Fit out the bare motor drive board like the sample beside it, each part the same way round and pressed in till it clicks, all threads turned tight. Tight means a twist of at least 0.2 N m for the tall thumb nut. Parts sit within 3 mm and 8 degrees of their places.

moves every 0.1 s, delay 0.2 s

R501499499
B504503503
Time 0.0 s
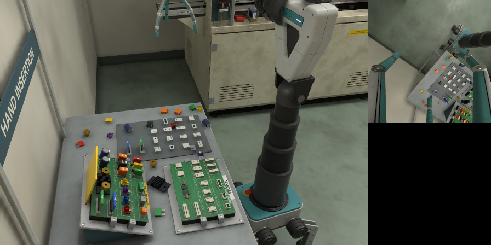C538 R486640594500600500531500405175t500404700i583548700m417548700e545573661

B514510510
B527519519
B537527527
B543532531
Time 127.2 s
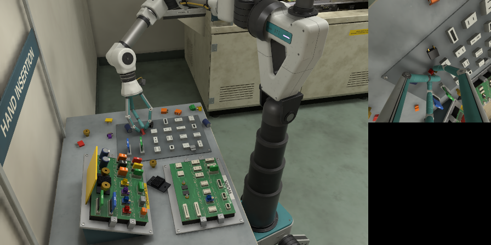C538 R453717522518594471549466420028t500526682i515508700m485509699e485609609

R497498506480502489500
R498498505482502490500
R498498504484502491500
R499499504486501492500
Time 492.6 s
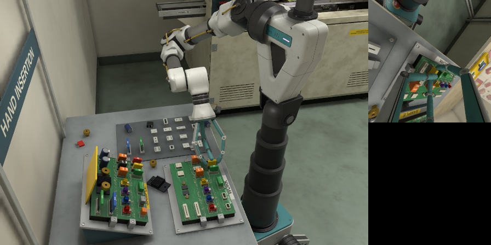C538 R521710467516582445522443421035t500517687i521515701m476515700e489656592

R475482535509504500500t500495502
R462490546512506500500t500513494i502500499m500499500
R455498552514507500500t500516492m499499500
R452501554515507500500t500512494i503500499
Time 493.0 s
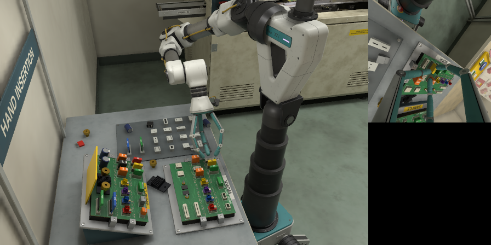C538 R517704472515585449520447418024t500499697i521515701m476515700e487651595

R451502554516508500500t500506497i502500499
R450503555516508501500
R450503555516508501500
R451503555516508502500
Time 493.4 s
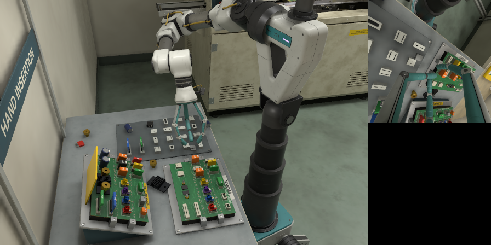C538 R501704490511592462514460409036t500516689i524515700m475514700e490639606

R451503555516509502500
R451503554516509503500
R451503554515509503500
R453504552515509503500
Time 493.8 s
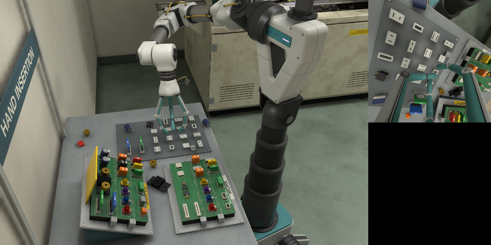C538 R487706506507597475507475403037t500517689i524515700m475514700e492631612

R457503548514508503500
R465506540511506503500
R476510527508504503500
R487513516e501497501
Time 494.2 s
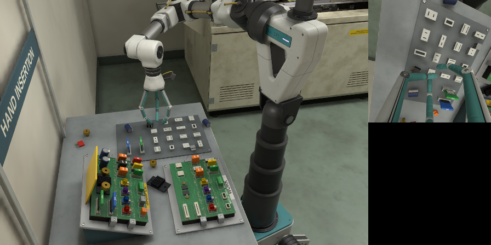C538 R470708524503600491497491400037t500517689i524515700m475514700e494626615

R495510507e500498500
hold
hold
hold
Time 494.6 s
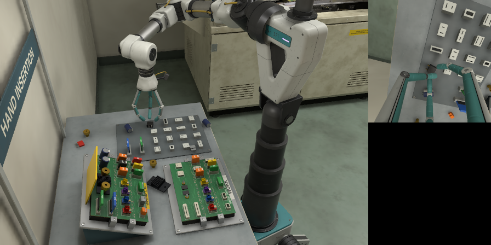C538 R462711534500600499493499400037t500517689i524515700m475514700e494625616

hold
Rt500507495i499499500m501499500
hold
hold
Ri499499500m501500500
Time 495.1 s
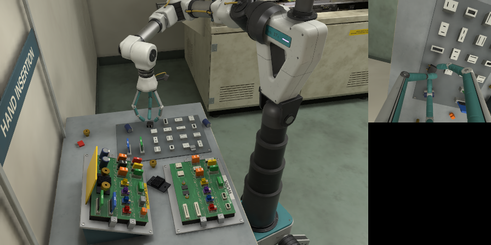C538 R462712534500600500493500400038t500519687i524515700m475514700e494625616

hold
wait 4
R501504499
R501509499
R501514499500499500500
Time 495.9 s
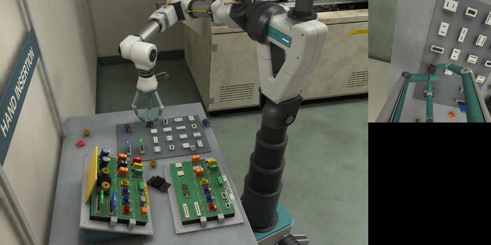C538 R462712534500600500493500400039t500524684i523513700m477514700e494625616

R501515500
R501513500
R502509500500499500500
R502505499
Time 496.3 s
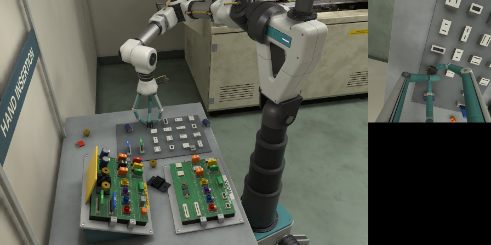C538 R461716534500600500493500400039t500524684i523513700m477514700e494627615

R501502499
hold
hold
hold
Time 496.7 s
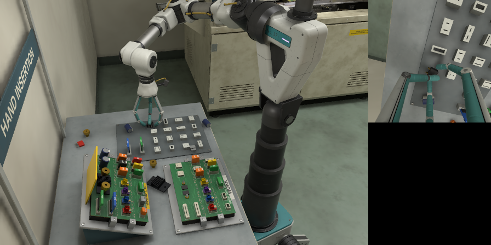C538 R462719534500600500494500400039t500524684i523513700m477514700e494628615

Ri494496500m506496500
hold
Ri494496500m507496500
Ri496498500
Ri494498499m506497499
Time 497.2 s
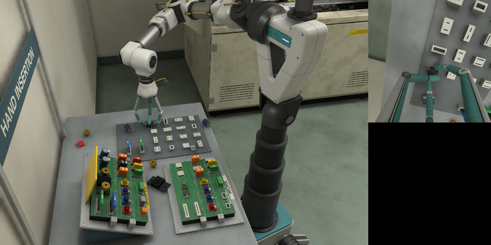C538 R461719534500600500494500400032t500524684i519511700m481511700e494628615

Ri491498499m509497498
Ri490498498m511496497
Ri489498498m511498497
Ri489499497m511499497
Ri488500497m512501497
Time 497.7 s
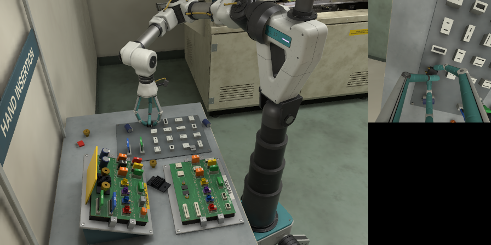C538 R461719534500600500494500400029t500524684i517509700m483508700e494628615

hold
hold
R502495499
R502491499
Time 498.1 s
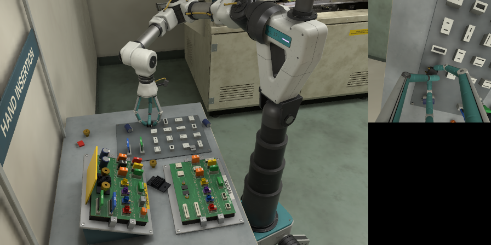C538 R461719534500600500494500400029t500524684i517509700m483509700e494628615

R501487499
R501487500
R501490500
hold
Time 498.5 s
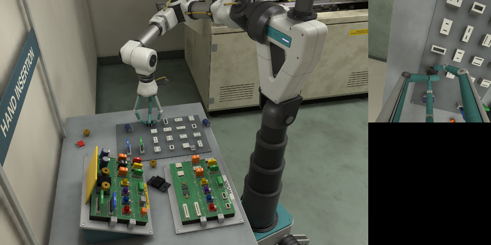C538 R461717534500600500494500400029t500524684i517510700m483510700e494627615

R502497499
hold
hold
hold
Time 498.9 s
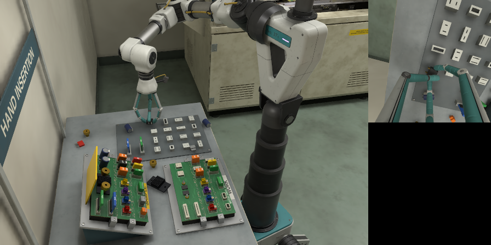C538 R461715534500600500494500400029t500524684i517510700m483510700e494626615

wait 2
R501493498501495500500
R500488496501489500500
R498488494500480500500
R498492493500474500500
R497496492500468500500
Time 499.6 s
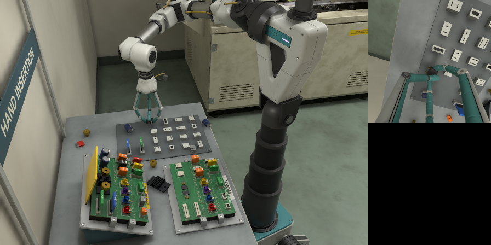C538 R461713534500600500498500400029t500524684i517510700m483510700e494626615

R496498491500465500500
R496499490500463500500
R496500490500463500500
R497500490500462501500
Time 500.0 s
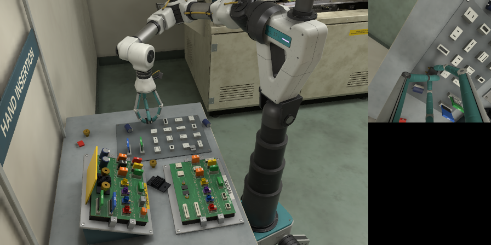C538 R460712531500600500535500406029t500524684i517510700m483510700e492627613

R496499490500462501500
R497499490500462501500
R497499490500462500500
R497499490500462500500e494500494
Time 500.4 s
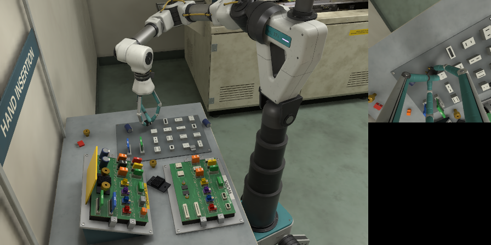C538 R459712528500600500566500425029t500524684i517510700m483510700e490629611

R496499490500462500500
R496499489500463500500
R496499490500463500500
R496499490500463500500
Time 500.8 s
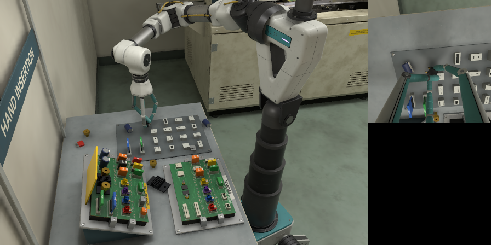C538 R457712525500600500591500459029t500524684i517510700m483510700e488630608

R497499490500462500500
R497499490500462500500
R496499490500462501500
R496499490500462501500
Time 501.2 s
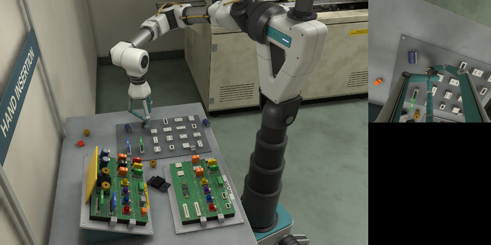C538 R455712522501600500600499504029t500524684i517510700m483510700e486631605

R496499490500462501500
R497499490500462500500
R496499490500462500500
R496499490500462500500
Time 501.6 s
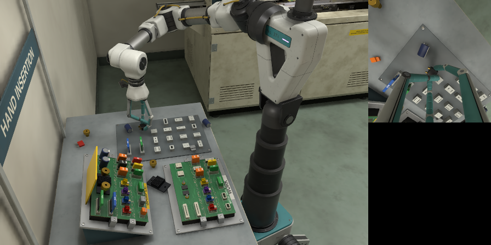C538 R454712519500600500590500544029t500524684i517510700m483510700e484632602

R496499490500462500500
R497500490500463500500
R497499490500463500500
R497499490500462500500
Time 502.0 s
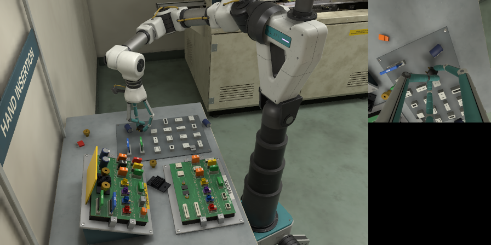C538 R452712516500600500564500577029t500524684i517510700m483510700e482633599

R496499490500462500500
R497499490500463500500e495497494
R497499490500464500500
R497499491499466501500
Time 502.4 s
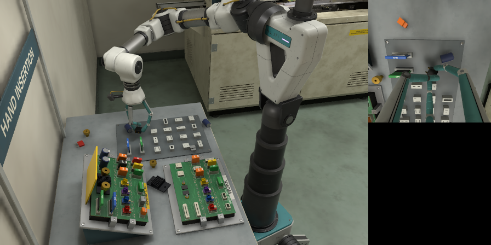C538 R451713513500600500527500596029t500524684i517510700m483510700e480633596

R497500492500468501500
R497500493500471500500
R497501493500474500500
R499509494500481500500
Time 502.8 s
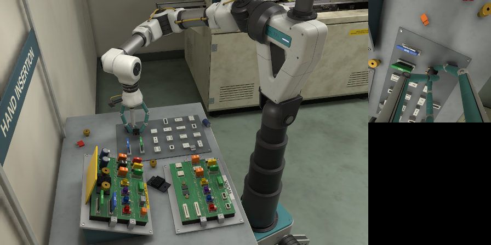C538 R449713510500600500490500599029t500524684i517510700m483510700e478633594

R500518496500488500500
R501518498
R501512499
hold
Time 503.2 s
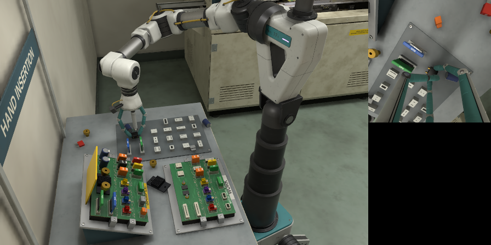C538 R449716508500600500469500595029t500524684i517510700m483510700e477634592

hold
hold
Ri505503500m495503500
Ri506503500m494503500
Ri506503500m494503500
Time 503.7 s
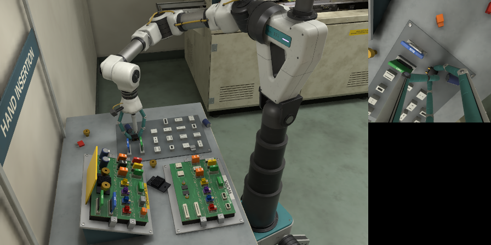C538 R448719508500600500469500595030t500524684i517510700m483510700e477635591

R501499500i504502500m496502500
Ri501501500m499500500
Ri500500499
Rm501500499
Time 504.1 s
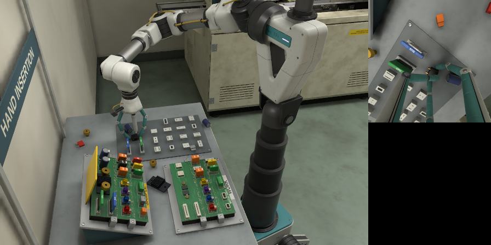C538 R448719508500600500469500595040t500524684i524514700m476514700e477635591

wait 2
R501498502495500499500
R500496504489500497500
R499495507483500495500
R499493509479500494500
R498493510476500492500
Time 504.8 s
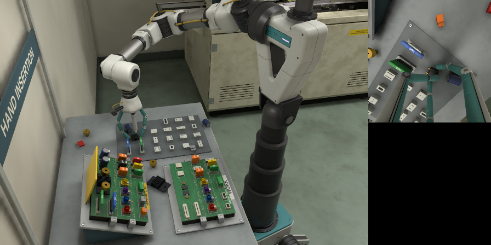C538 R448719508502600496469504595039t500524684i523513699m477514699e479635594

R497492511473500492500
R496492511472501491500
R496493512471501492500
R496494511473501492500
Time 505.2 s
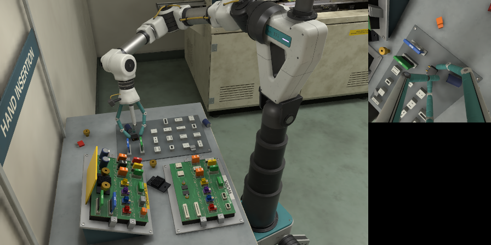C538 R448717510510595472470530591039t500524684i523513699m477514699e486632605

R496495510474501493500
R497495508477501494500
R498496507479501494500
R498496506481501495500
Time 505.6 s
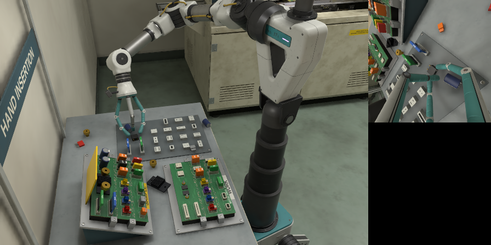C538 R448714512519582445475558578039t500524684i523513699m477514699e494631613

R499496505483500495500
R499497504486500496500
R500497504488500497500
R501498502492500498500
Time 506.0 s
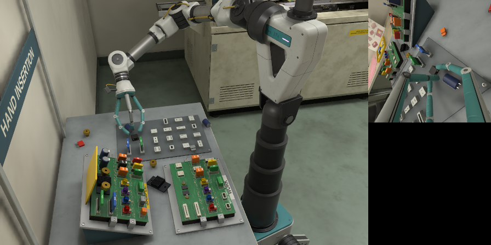C538 R447712513523566429480575563039t500524684i523513699m477514699e498634616

hold
hold
hold
hold
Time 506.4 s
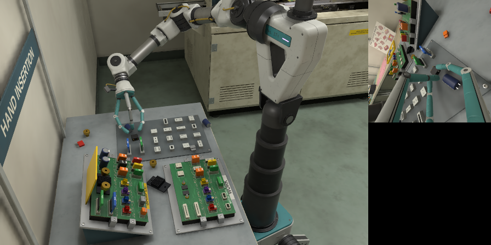C538 R447711514525558422482582555039t500524684i523513699m477514699e499636616

Rt500496503
hold
hold
hold
Rt500499500
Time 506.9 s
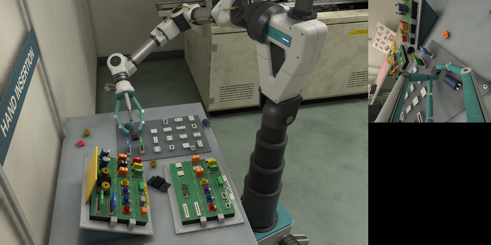C538 R447711513525557422482582554037t500521686i523513699m477514699e499637616

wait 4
R502503498
R502508496500499500500
R503512495
R503512494500498500500
R503510495
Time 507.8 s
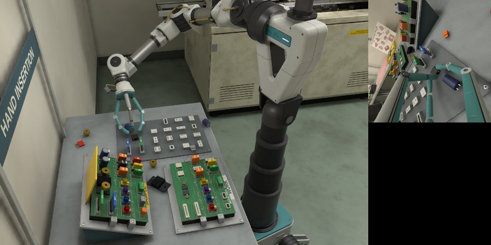C538 R447712513526557422482582555036t500519687i523513699m477514699e499637615

R503508495
hold
hold
hold
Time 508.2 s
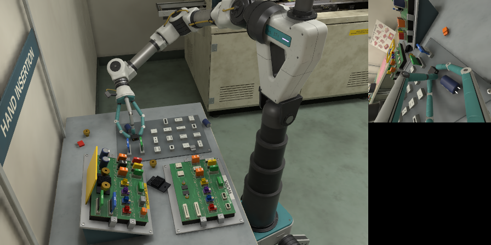C538 R447716512527557423481582554036t500519687i523513699m477514699e498640613

hold
Ri494497500m505496500
hold
Ri494497500m506496500
Ri496498500m504498500
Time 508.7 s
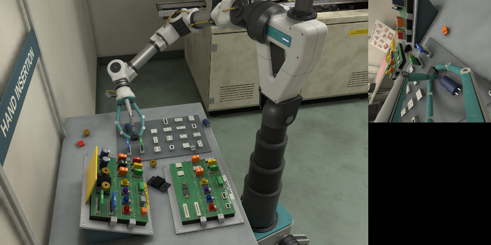C538 R448717511527557423481582554034t500519687i522513699m478513699e498641613

Ri494497500m506498500
Ri493496499m507498500
Ri492496499m508498499
Ri490497497m510498498
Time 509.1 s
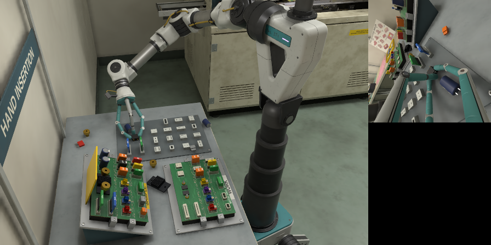C538 R448717511527557423481582554027t500519687i518509700m482509700e498641613

Ri489499497m510499497
Ri489501497m510500497
hold
hold
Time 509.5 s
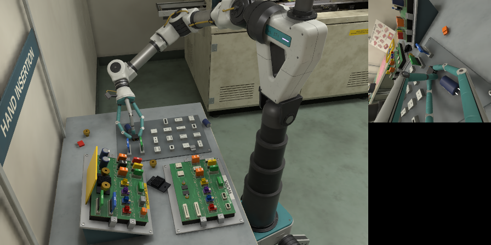C538 R448717511527557423481582554026t500519687i517508700m483509701e498641613

R501495500
R501491500
R501487500e498491503
R501487499e499492503
